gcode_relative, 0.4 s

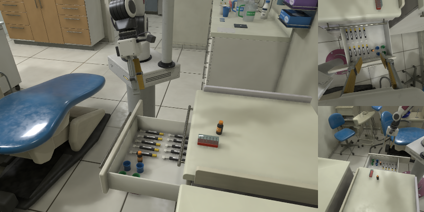R 219 388 932, -1 33 -95, 66 71 24, 65. Camera 577 1070 1350, -46 -70 -55, -84 55 1

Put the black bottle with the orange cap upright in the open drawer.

G91 G1 X-56.4 Y78.2 Z-4.3 A3.7 B8.2 C-4.0 S65.3
